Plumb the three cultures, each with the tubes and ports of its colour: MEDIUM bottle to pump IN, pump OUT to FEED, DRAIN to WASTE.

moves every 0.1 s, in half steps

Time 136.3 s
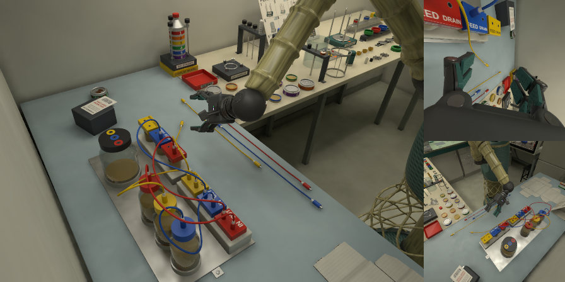C538 R491637463446555564495422563084e594529485

R453502583490498449500
R457504578485484451500
R459506566482474452500
R464510559481466456500
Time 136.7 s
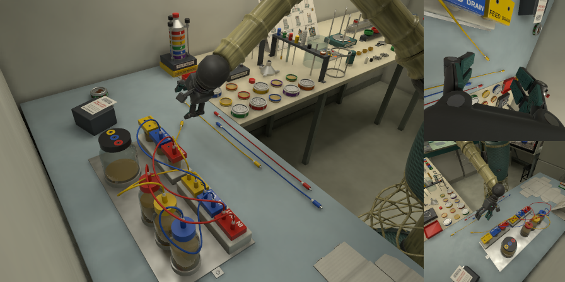C538 R481638479466578553462437568084e589538509

R466512553481462460500
R471514547482458463500
R475516542483456467500
R477518538484454470500
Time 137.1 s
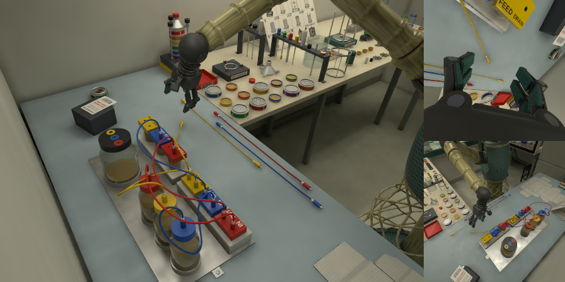C538 R475641490478592532428463558084e587550528

R480518535486452471500
R481520531487450473500
R483522528485450477500
R486524525485448479500
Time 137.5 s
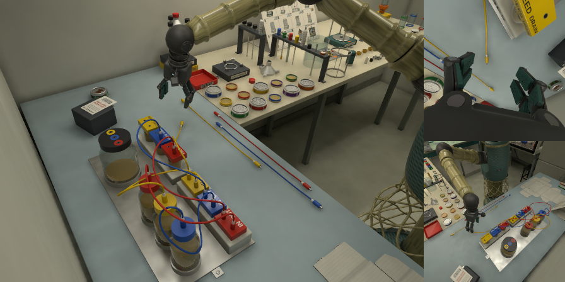C538 R470646497489598515406485530084e583563538

R487528523486450480500
R488532519489454485500
R490536515492462488500
R495534513495472492500
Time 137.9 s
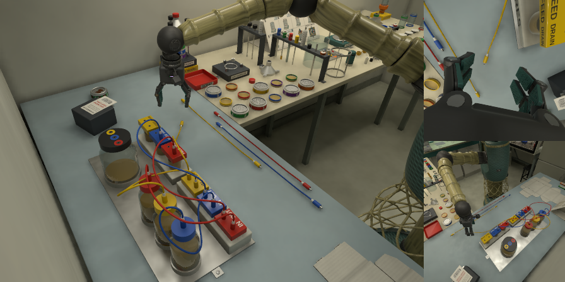C538 R468653501499600504400499497084e580574541

R495532509495480496500
R497524503496488499500
R499516502498494499500
R500506500
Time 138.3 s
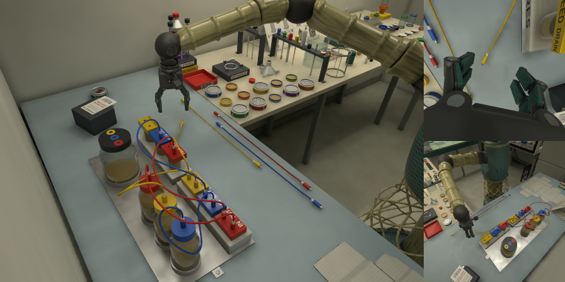C538 R467659503501600501401501486084e578579541

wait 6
R501498498
hold
hold
R508508495500504500460
